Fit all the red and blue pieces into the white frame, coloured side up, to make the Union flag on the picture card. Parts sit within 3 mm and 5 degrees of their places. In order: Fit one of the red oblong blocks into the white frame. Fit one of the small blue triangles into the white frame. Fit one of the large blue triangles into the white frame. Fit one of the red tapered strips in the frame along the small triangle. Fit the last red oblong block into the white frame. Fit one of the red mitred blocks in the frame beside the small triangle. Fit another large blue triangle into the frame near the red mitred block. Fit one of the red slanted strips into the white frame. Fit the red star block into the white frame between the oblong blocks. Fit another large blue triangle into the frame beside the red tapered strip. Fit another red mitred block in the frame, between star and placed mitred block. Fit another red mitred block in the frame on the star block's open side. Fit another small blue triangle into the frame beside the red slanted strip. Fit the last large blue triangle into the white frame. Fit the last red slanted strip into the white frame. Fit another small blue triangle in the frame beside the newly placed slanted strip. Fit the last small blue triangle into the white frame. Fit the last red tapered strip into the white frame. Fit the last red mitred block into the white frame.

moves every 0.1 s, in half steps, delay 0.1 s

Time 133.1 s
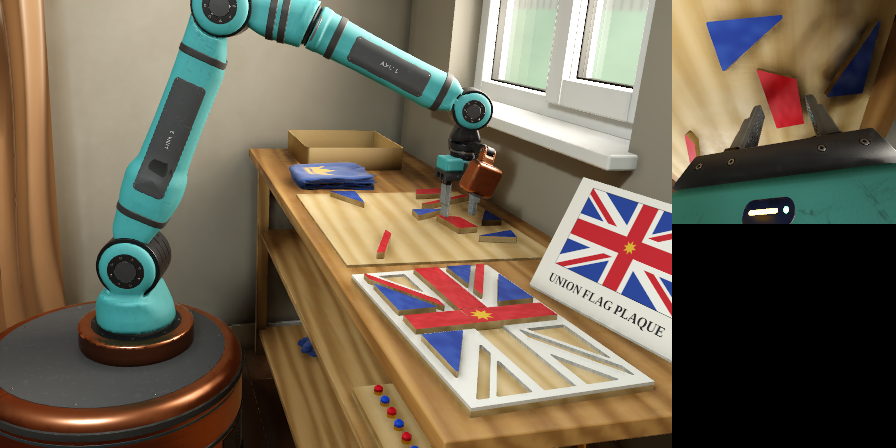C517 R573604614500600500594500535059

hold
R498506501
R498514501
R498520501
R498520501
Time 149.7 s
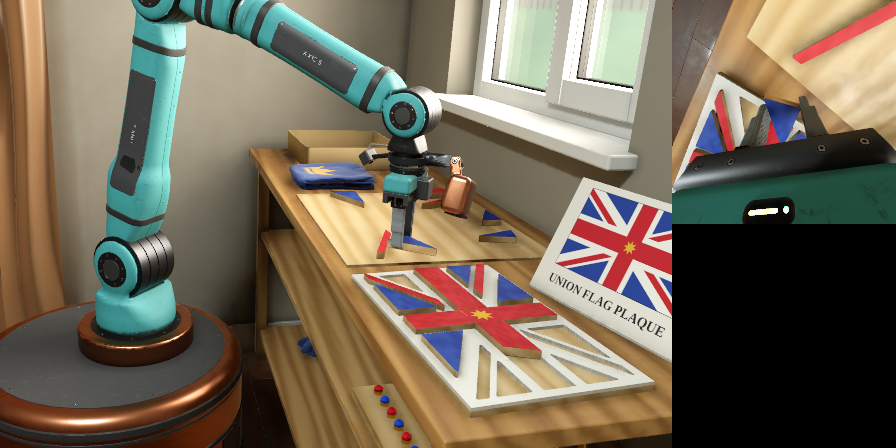C517 R533598542500600501544499590041

R483516427498538501500
R488516451497528499500
R492516471497518499500
R495512487
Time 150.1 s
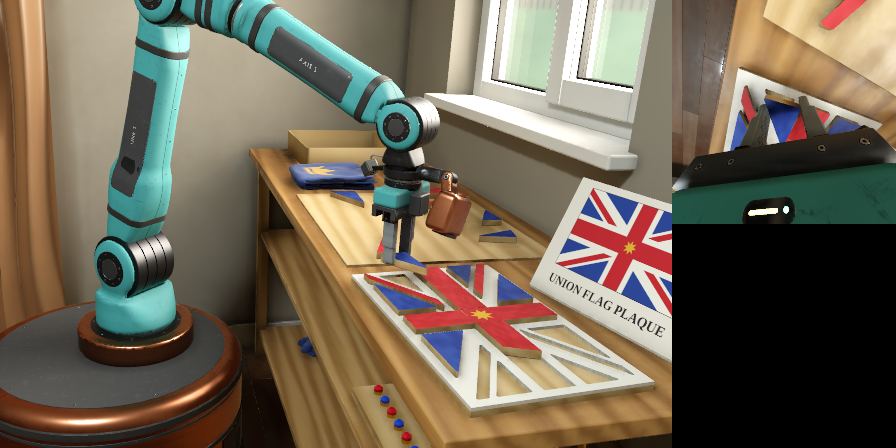C517 R531601531500600501562499579041

R496508495498504501500
R497504499
hold
hold
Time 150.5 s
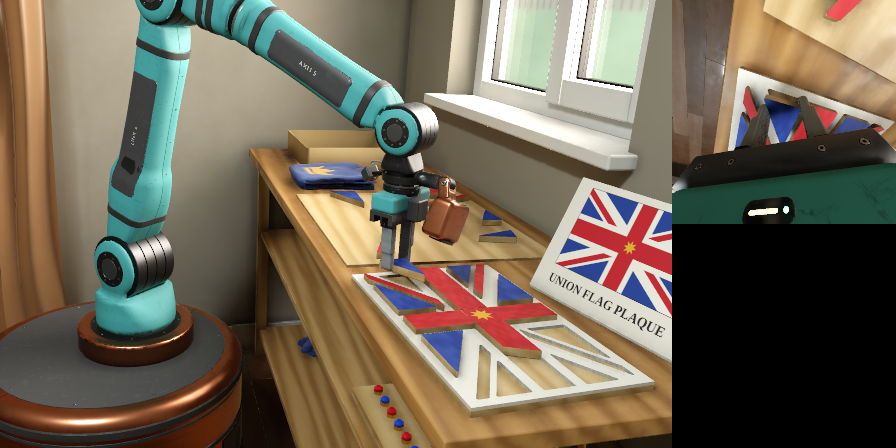C517 R530603529500600500564500577041

hold
R498496501
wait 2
R498502501500504500500
R498508501500506500500
R498514501
R498516501
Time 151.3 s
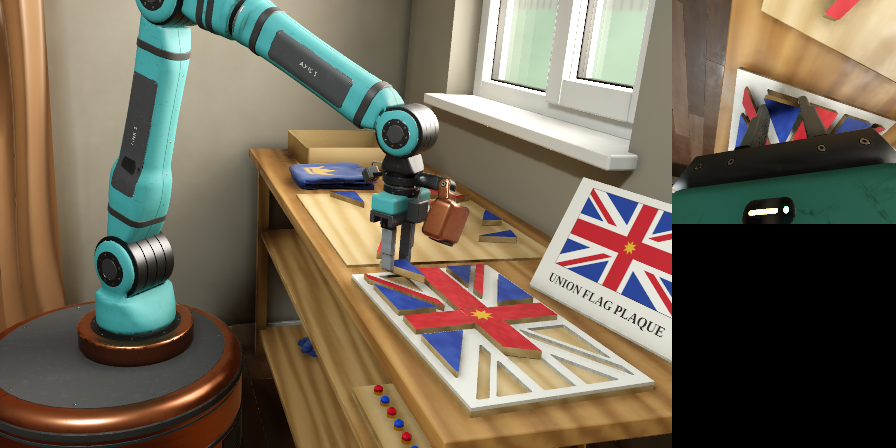C517 R531603529500600500565500576041

R498514501
R498512501
R498510501
R496510502500500500510
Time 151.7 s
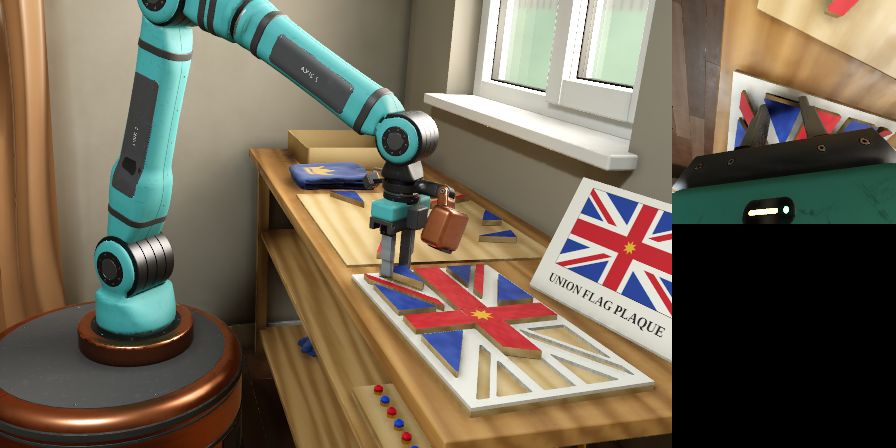C517 R531606530500600500566500575041

R496506502500500500507
hold
hold
hold
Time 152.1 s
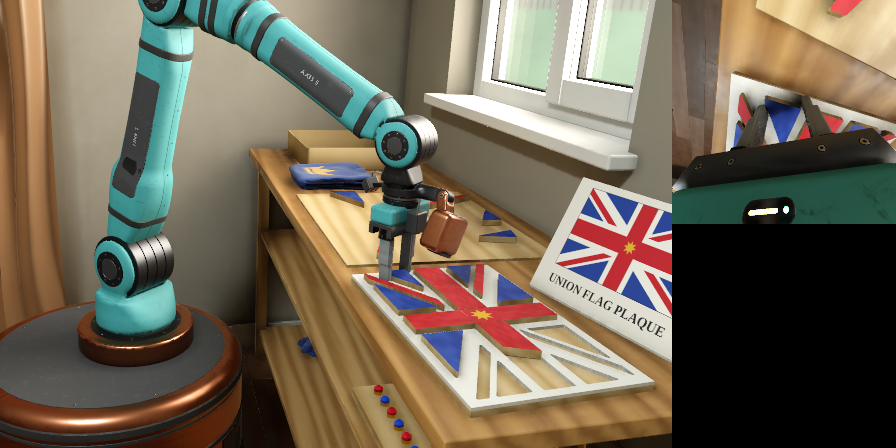C517 R531608530500600500566501575048

hold
R498490501
R498482501
R499470503
R497462508
R494456528502502499500
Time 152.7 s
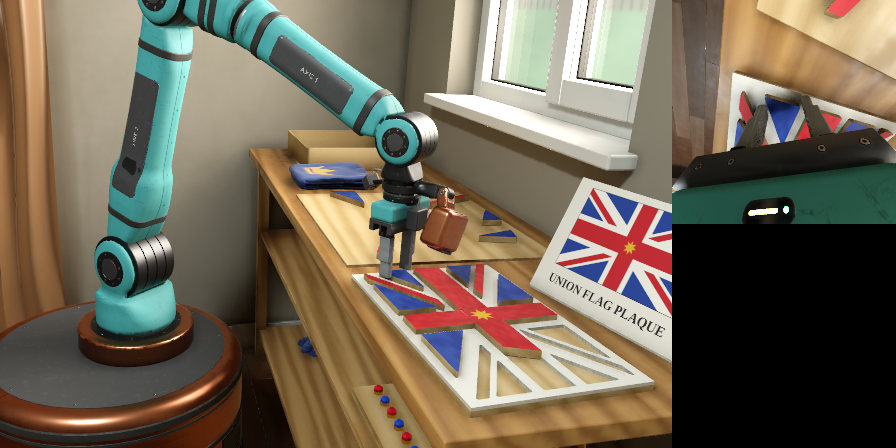C517 R531606530500600500566501575048

R491454551502502499520
R487460583500504500500
R482468609
R479480628500504500500
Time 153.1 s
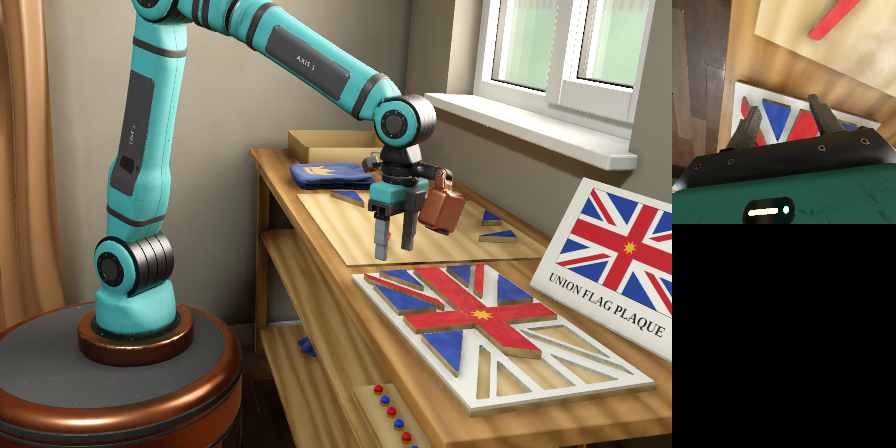C517 R530599537500600500567500574068

R478490635
R479496637502504499500
R479498637
R477498637502504499500
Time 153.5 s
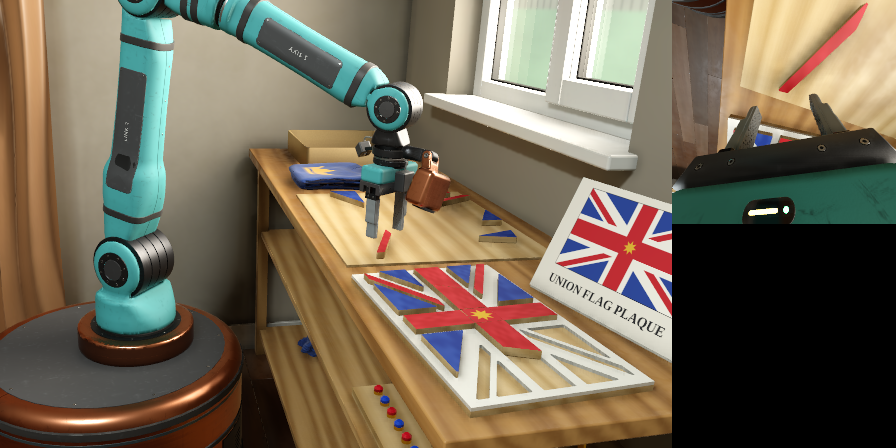C517 R527597558500600500568501573068

R477498639
R477496639502504499500
R477498639
R477498639500504500500
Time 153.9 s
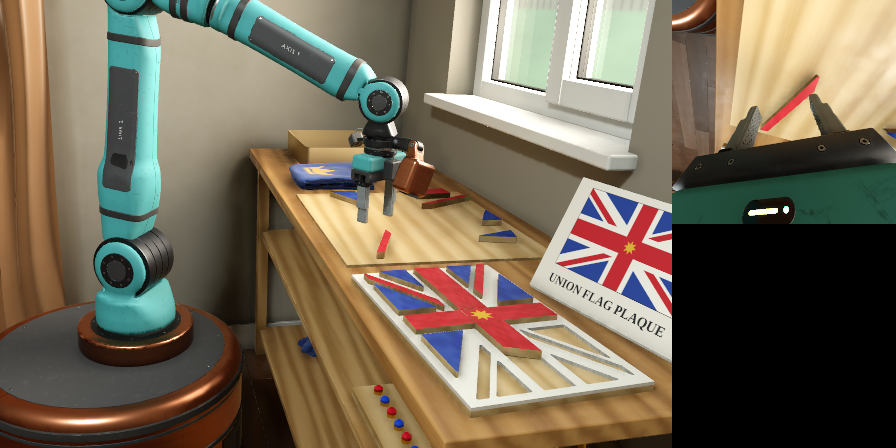C517 R524597578500600500569500572068

R477498639
R479498638502504499500
R479498638
R479498638502504499500
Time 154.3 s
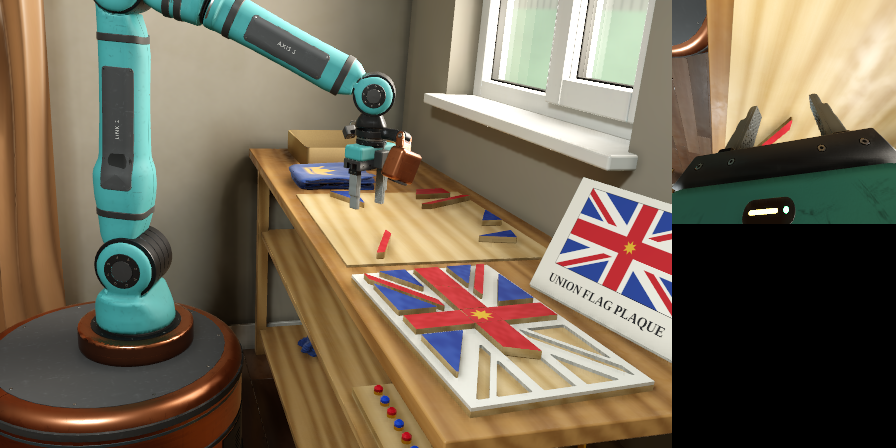C517 R521597604500600499571501570068

R477498639
R477498639
R477498639503502501500
R479500638503504501500
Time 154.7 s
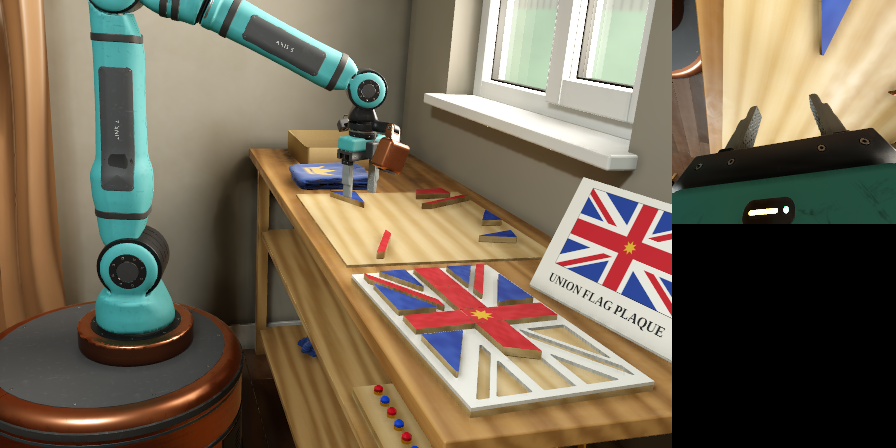C517 R518597626500600499572501569068

R480504636
R481510627502504499500
R482514613
R484518593502504499500
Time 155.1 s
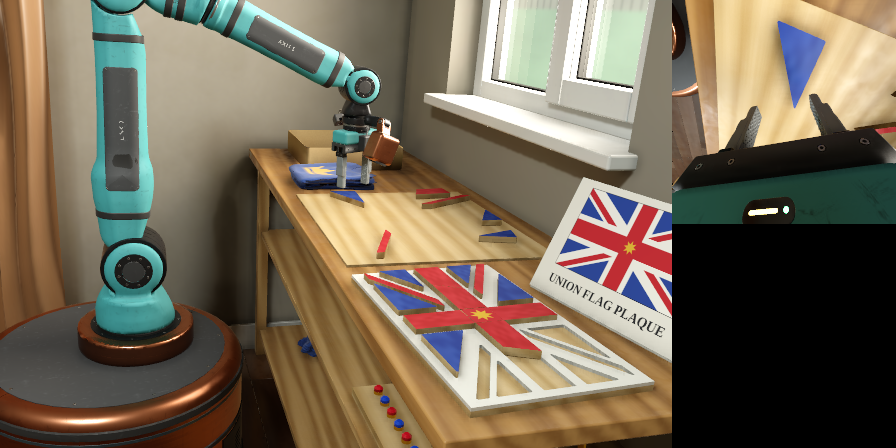C517 R515598649500600499574501568068

R487520573
R491520547
R494518528
R496514512
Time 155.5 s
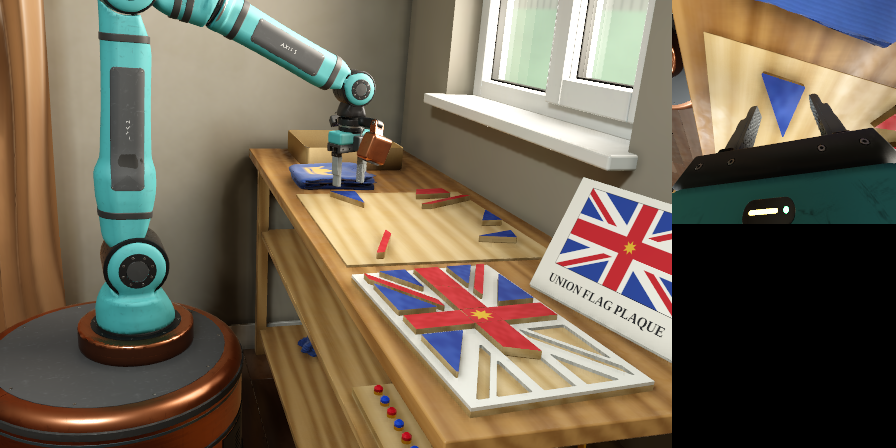C517 R513601661500600499575500567068

R498510505
hold
hold
hold
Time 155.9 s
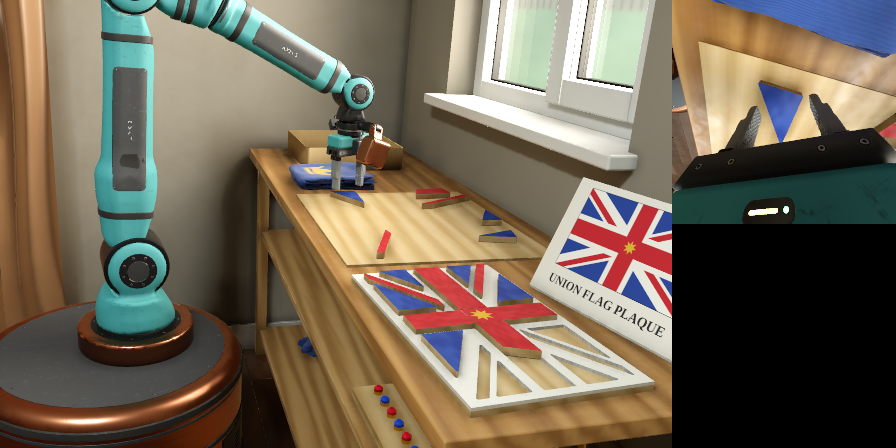C517 R513604664500600500575500566068

hold
hold
hold
R499498498
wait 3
R498508501
R498516501
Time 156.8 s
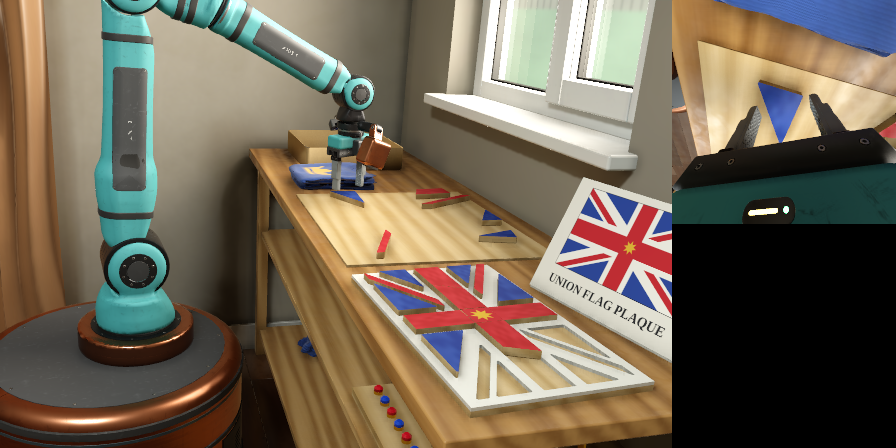C517 R513604664500600500575500566068

R498522501
R500520500
R499516498
R499512498
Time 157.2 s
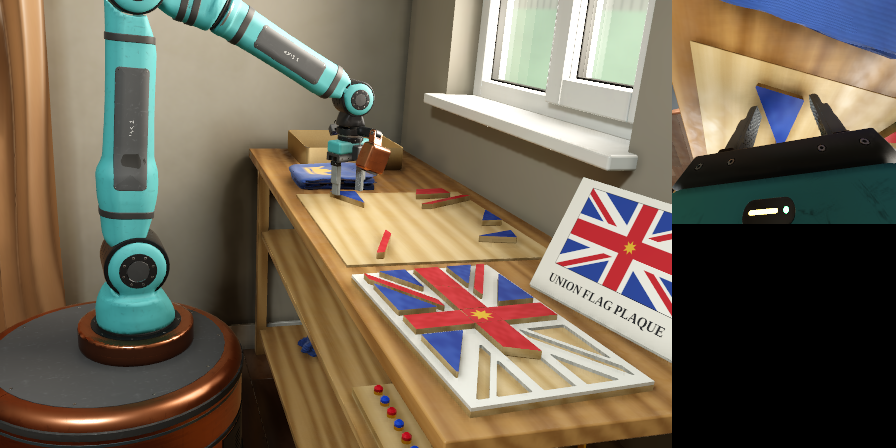C517 R513607664500600500575500566068

hold
R498502501
hold
R498498501500500500460
R497498499500500500460
